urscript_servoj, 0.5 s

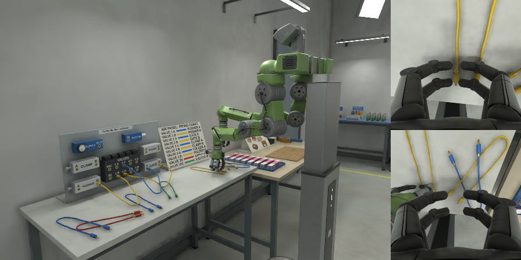R joints -15 5 74 23 45 -128 142, 558 -67 154, 0 0 -100, 16 -99 0, 25, tips 18 -21 131, 18 21 131, -18 21 131, -18 -21 131. L joints -17 -8 76 15 31 -100 147, 507 70 20, 0 0 -100, 15 -99 0, 11, tips 19 14 128, 18 -13 127, -18 -13 127, -18 13 127. Torso joints 804. Base. Camera -522 1435 578, 66 -74 -16, -75 -66 -2
servoj([-0.2693, 0.0953, 1.2908, 0.3986, 0.7939, -2.2349, 2.4794]) # right
rq_move(203) # right
set_thumb([0.018, -0.021, 0.131]) # right
set_index([0.018, 0.021, 0.131]) # right
set_middle([-0.018, 0.021, 0.131]) # right
set_ring([-0.018, -0.021, 0.131]) # right
servoj([-0.2934, -0.1451, 1.3304, 0.2665, 0.5363, -1.7490, 2.5586]) # left
rq_move(232) # left
set_thumb([0.019, 0.014, 0.128]) # left
set_index([0.018, -0.013, 0.127]) # left
set_middle([-0.018, -0.013, 0.127]) # left
set_ring([-0.018, 0.013, 0.127]) # left
set_torso([0.804])
set_base([0.000, 0.000, 0.0000])

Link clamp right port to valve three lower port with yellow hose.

set_index([0.018, 0.020, 0.131]) # right
servoj([-0.2907, -0.1324, 1.2735, 0.2710, 0.5110, -1.6829, 2.5346]) # left
rq_move(216) # left
set_thumb([0.019, 0.017, 0.130]) # left
set_index([0.018, -0.017, 0.130]) # left
set_middle([-0.018, -0.017, 0.130]) # left
set_ring([-0.018, 0.018, 0.130]) # left
set_base([0.000, 0.000, 0.0001])
